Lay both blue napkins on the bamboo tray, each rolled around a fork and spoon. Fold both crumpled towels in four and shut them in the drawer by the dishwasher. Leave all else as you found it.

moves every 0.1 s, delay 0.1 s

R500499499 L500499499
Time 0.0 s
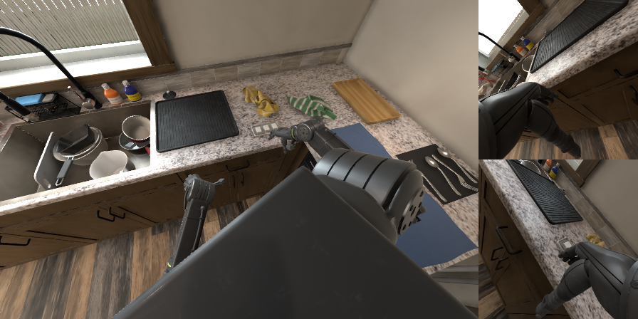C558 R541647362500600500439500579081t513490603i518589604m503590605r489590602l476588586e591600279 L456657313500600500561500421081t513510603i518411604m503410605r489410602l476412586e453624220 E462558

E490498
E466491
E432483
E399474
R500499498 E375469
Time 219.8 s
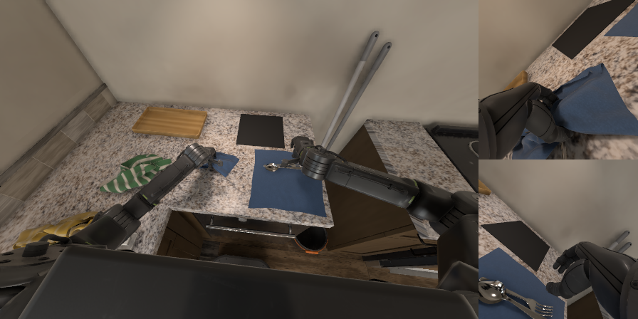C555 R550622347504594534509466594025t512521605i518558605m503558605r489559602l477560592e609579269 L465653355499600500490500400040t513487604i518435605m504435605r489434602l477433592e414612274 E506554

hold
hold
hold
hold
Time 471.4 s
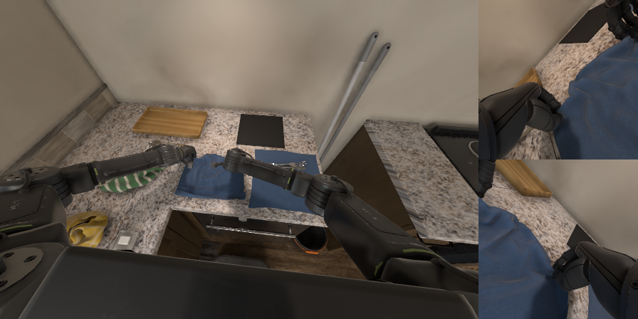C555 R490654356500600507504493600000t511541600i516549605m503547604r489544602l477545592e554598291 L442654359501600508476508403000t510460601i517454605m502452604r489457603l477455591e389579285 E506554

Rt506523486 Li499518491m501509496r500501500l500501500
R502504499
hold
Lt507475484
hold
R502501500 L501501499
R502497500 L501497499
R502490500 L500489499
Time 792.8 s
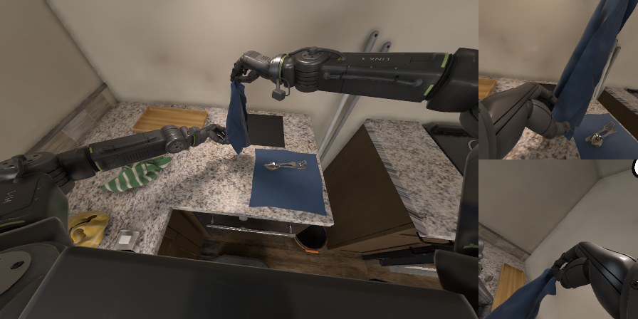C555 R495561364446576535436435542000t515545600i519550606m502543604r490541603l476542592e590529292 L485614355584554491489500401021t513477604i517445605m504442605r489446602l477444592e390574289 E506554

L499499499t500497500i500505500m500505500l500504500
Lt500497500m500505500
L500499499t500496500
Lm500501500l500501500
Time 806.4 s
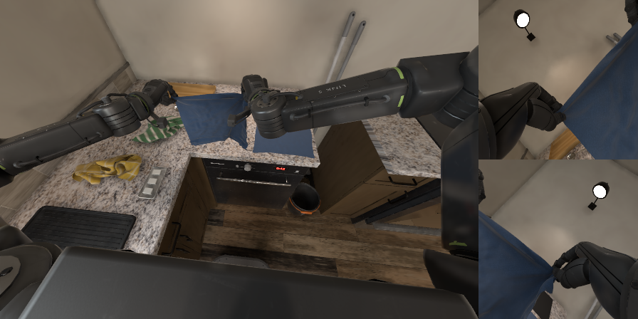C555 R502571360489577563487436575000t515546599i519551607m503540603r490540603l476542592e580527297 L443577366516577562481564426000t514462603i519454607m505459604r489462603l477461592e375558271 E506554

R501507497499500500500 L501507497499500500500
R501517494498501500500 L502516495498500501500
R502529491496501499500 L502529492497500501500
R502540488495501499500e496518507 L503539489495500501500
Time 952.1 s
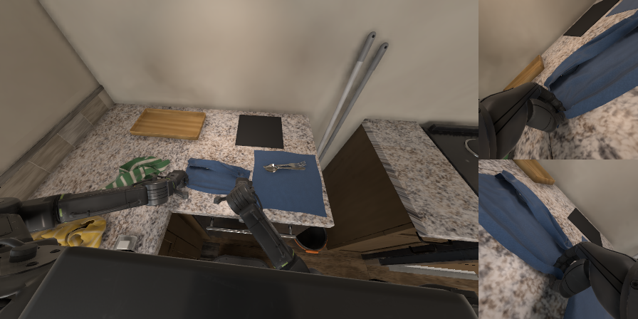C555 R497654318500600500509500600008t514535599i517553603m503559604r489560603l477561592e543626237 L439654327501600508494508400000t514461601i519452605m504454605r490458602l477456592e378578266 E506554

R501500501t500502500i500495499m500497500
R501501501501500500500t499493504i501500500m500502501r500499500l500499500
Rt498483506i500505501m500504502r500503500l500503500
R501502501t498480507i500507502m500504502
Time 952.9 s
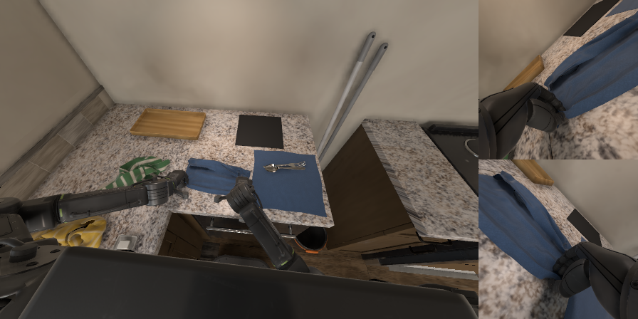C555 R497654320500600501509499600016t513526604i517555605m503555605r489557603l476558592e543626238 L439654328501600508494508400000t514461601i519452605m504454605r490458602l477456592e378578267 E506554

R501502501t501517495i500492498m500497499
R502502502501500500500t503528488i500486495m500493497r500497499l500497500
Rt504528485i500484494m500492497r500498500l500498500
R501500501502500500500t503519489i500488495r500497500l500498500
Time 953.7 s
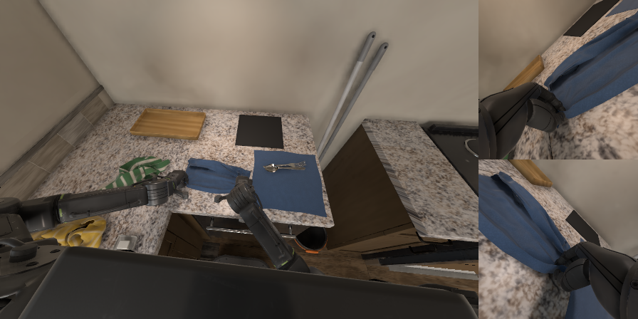C555 R497654321500600504509496600000t512545598i518550604m504549603r489549602l477551592e543626238 L439654327501600508494508400000t514461601i519452605m504454605r490458602l477456592e378578267 E506554

R501502501502500500500t504517489i499483493m500493497r500498500l500498500
R501502501
R501501501l500499500
R501501501m501492497r500499500l500499500
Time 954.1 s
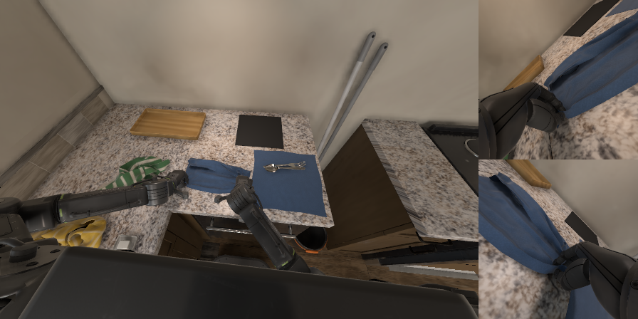C555 R497654321500600506509494599000t512546598i522547604m503549604r489547602l477548592e544627238 L439654327501600508494508400000t514461601i519452605m504454605r490458602l477456592e378578267 E506554

R501502501i494488495
Rr500499500l500499500
hold
Rt506516491i496488494m500491497l500499500
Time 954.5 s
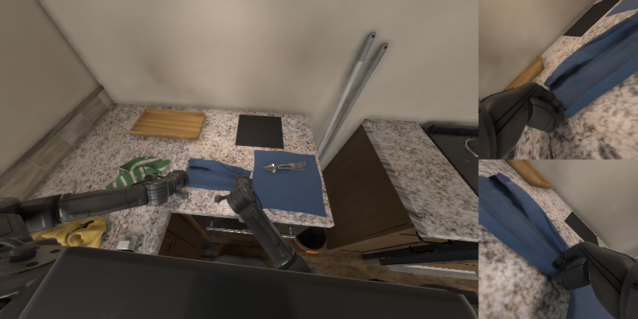C555 R497654322500600507509493599000t511547597i520545603m503550604r489546603l477547592e544626238 L439654327501600508494508400000t514461601i519452605m504454605r490458602l477456592e378578267 E506554

Ri497487494
R502502499500500500500r500499500
R502502499t508515490i500485493m503489496l500499500
Rt508516490r500498500
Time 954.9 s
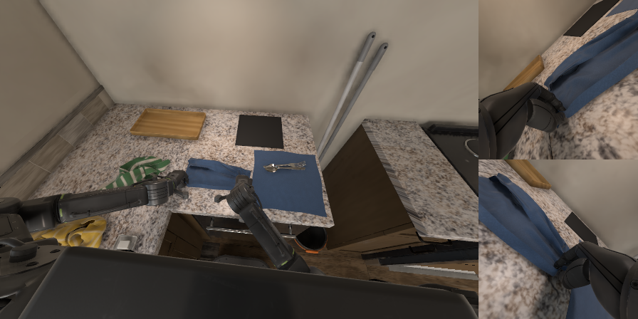C555 R498654322500600507509493599000t509548597i518546604m502551605r489545603l477546592e544626239 L439654328501600508494508400000t514461601i519452605m504454605r490458602l477456592e378578267 E506554

Ri499484493
Rm502488495
Ri501484492
R501502500
R501499500500497500500i500484492 L500497500
R501495500500495500500 L500494500500501501500
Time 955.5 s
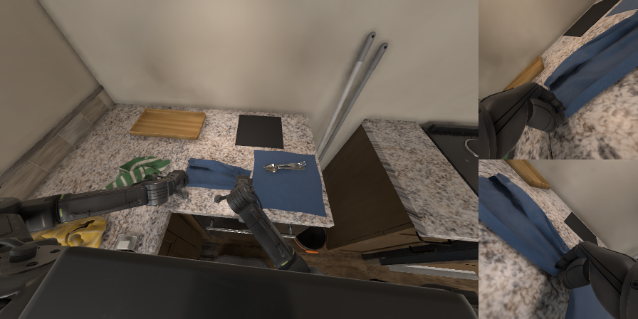C555 R498654322501600507509493599000t507548597i516546604m503552606r489543603l477546592e544626239 L439654328501600508494508400000t514461601i519452605m504454605r490458602l477456592e378578267 E506554

R502489501500491500500 L500489501
R502484502500489500500 L501485502499501501500
R502481503500488501500 L501482503
R502481504499488501500m501487494 L502482505
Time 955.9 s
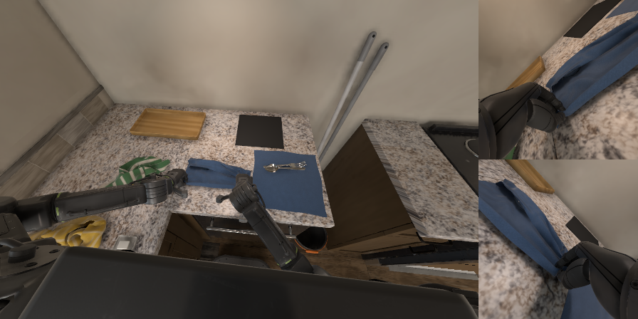C555 R498651322500600507500493600000t508548597i517546604m503552606r489543603l477546592e546626239 L438651328501600507493507400000t514461601i519452605m504454605r490458602l477456592e378577266 E506554

R502482506499489500500 L502482509
R502483509499489500500 L502483511
R502485511500491500500 L502483513
R503486513500493500500 L502484514
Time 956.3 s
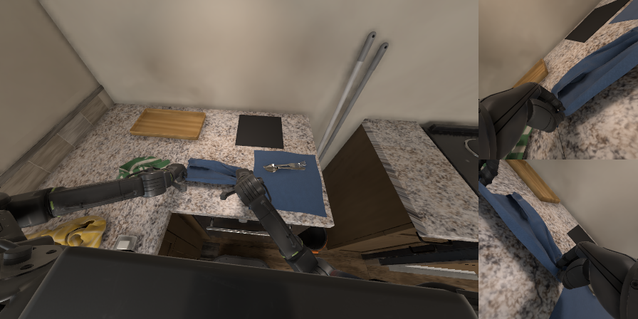C555 R498645324499600506487494599000t508548597i517546604m503552606r489543603l477546592e549626244 L439646330501600507493507400000t514461601i519452605m504454605r490458602l477456592e377575267 E506554

R503487514500496500500 L502485515499500500500
R503488514499498500500 L503487516
R502489516e485497510 L503489517
R502490517e475497505 L503490517
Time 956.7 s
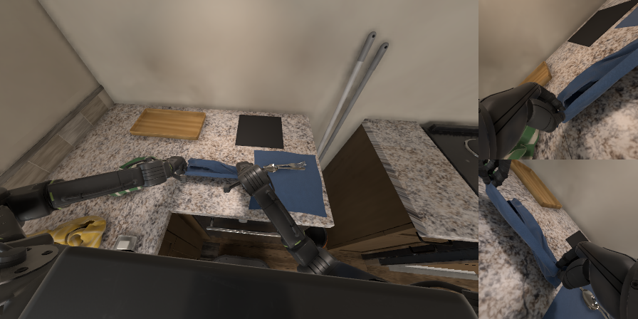C555 R499641329499600506481494598000t507548597i517546604m503552606r489543603l477546592e550625249 L439641336501600506493506400000t514461601i519452605m504454605r490458602l477456592e378574269 E506554

R503491518499500500500e472497504 L503490518499500501500
R503493517e477496507 L502492518
R503495518e488495514 L503494519
R503497519499500500500e498494519 L503497519499500500500
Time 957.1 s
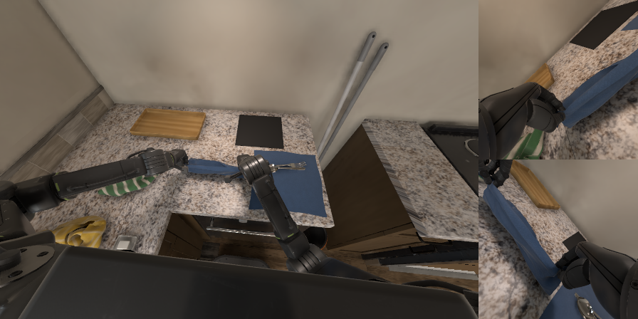C555 R499638335499600504480496598000t507548597i517546604m503552606r489543603l477546592e542624251 L440638342500600505493505400000t514461601i519452605m504454605r490458602l477456592e380574273 E506554

R503499520499500500500e508492524 L503498520499500500500
R504501520498500500500e513491527 L503500520498500500500
R504503519e516490528 L503502520498500500500
R504504519498500499500e517489528 L503503519498500500500
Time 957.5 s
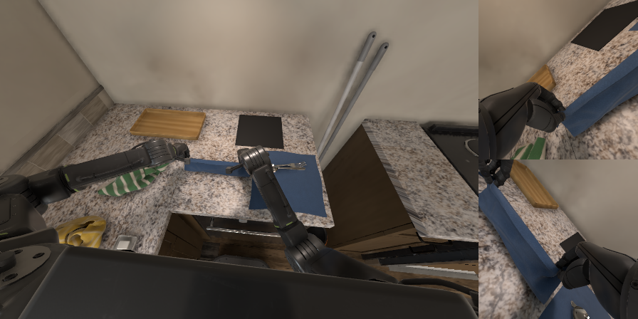C555 R500638342499600502480498598000t507548597i517546604m503552606r489543603l477546592e543621258 L441637349500600503493503400000t514461601i519452605m504454605r490458602l477456592e382576277 E506554

R503504518498500499500e516487527 L503504518498500501500
R503505518498500500500e515486526 L503505518498500501500
R503507517498500500500e514486524 L503507517498500501500
R503509516498500500500e513487523 L502509517498500500500
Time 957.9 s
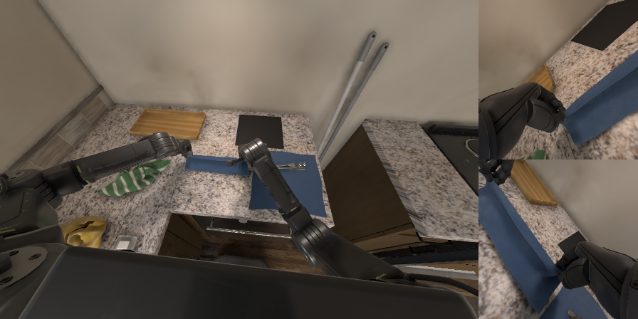C555 R500640348500600500480500598000t507548597i517546604m503552606r489543603l477546592e548618267 L441639355500600500493500400000t514461601i519452605m504454605r490458602l477456592e386578281 E506554

R503511515498500500500e512487522 L503511516498500500500
R503512514498500500500e511486521 L502513515498500500500
R503513513497500500500e509485520 L502514513498500500500
R503513512497500500500e507485519 L502514512498500500500
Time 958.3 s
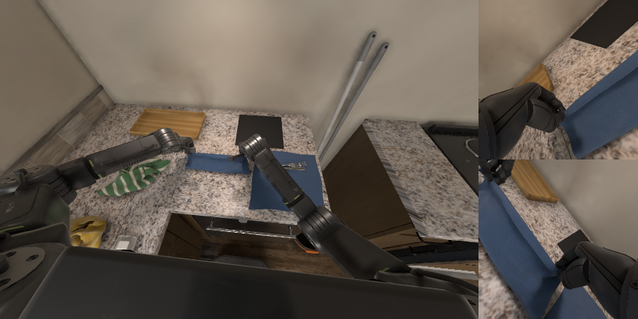C555 R501643354501600497480503598000t507548597i517546604m503552606r489543603l477546592e552613274 L442643361500600497493497400000t514461601i519452605m504454605r490458602l477456592e390580285 E506554

R502513510497500500500e505487516 L502514510498500501500
R502512508498500500500e503489513 L502513508497500501500
R502509506498500500500e501491511 L502510505
R502507503e501493508 L501507503
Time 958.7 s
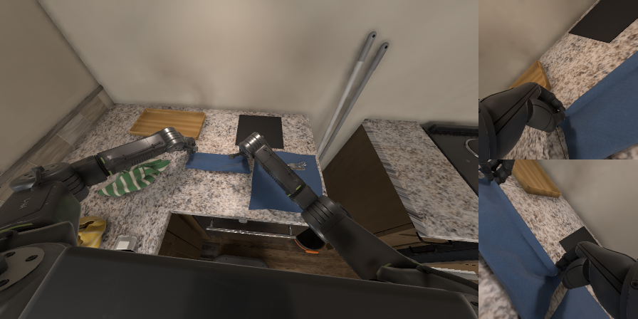C555 R501648357501600493480507598000t507548597i517546604m503552606r489543603l477546592e554609279 L442648365499600494493494400000t514461601i519452605m504454605r490458602l477456592e394582288 E506554

Re501495506 L501504501499500500500
R501501500
R501500499 L501500499500500500500
hold
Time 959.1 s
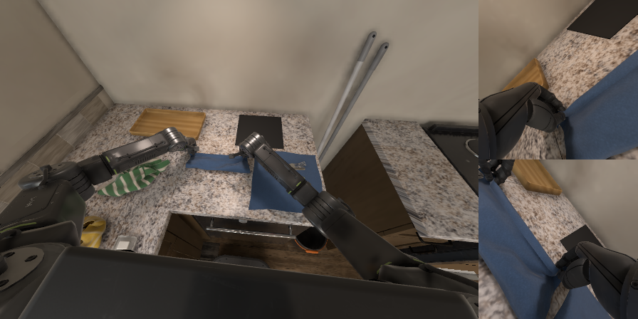C555 R501650359501600492480508598000t507548597i517546604m503552606r489543603l477546592e555607281 L442650366499600492493492401000t514461601i519452605m504454605r490458602l477456592e395583289 E506554

hold
L501499499
hold
hold
R501499498
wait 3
R501502500 L501502500
R502505501t508513492i500486493 L501504501t504474485
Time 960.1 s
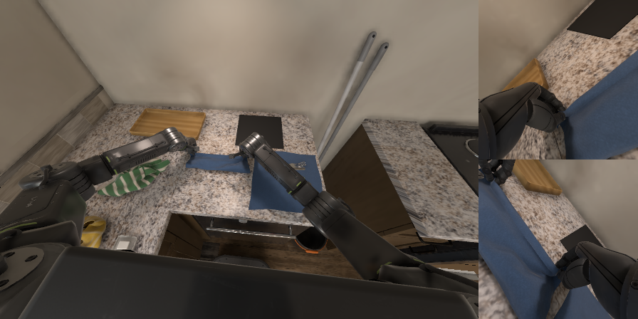C555 R501650358501600492480508598000t507548597i517546604m503552606r489543603l477546592e555607281 L442650366499600492493492401000t514461601i519452605m504454605r490458602l477456592e395583289 E506554

R501505502t507507497i500489496m501489496 L502505502t502481491i498516494m499506497r500499500l500499500
R501504502500500500500t507505498i500490496m501490496 L501503502t500497499i498506498m499500499r500494500l500495500
R501502502t506499501i499494498m500492497r500502500l500501500 L501501501t499510502i498498499m499495500r500490500l500492500
Rt505489505i499500500m500496498r500506500l500505500 L501500500t499512502i498497499
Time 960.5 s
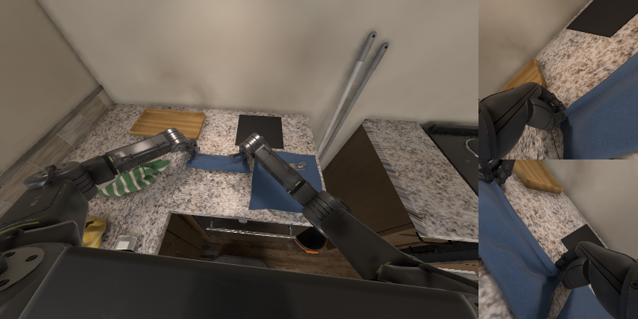C555 R502652359501600492480508598000t508548598i518546604m504552607r489543603l477546592e554607281 L442652367499600492493492401000t513461602i519452606m503453605r490455602l477454592e396584290 E506554

R501499500t505481507i500505501m500499499r500507499l499507500 Lt499513503m500495501l500494500
Rt506479507i500506501r500506500l500505500 Lt500507502
Rt506482505i500505501m500500499r500504500l500504500 L501499499t500502500m500499500
Rt502493501i500502500 Lt500499500
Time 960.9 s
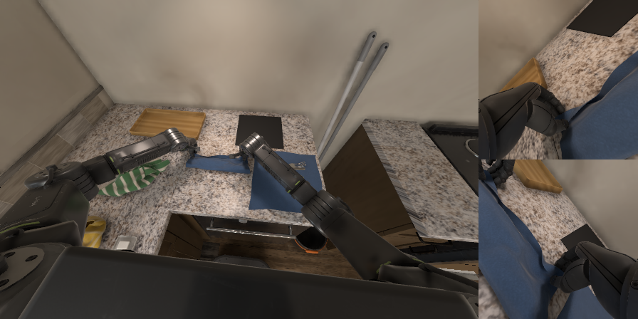C555 R502652360502600492480508598008t513530604i518551605m503551606r489550602l476552592e554607282 L443652367499600492493492401013t512474605i518449605m503448605r490448602l476447592e397584290 E506554

Rt500499500 Lm500501500
Rt499500499i500501500m500502500r500502500l500502500 Lt500502500i500497500m500497500r500497500l500497500
Rt499499500i500503500m500503500r500503500l500503500 L501499500
R501499500
R501500503 L501499503m500499500
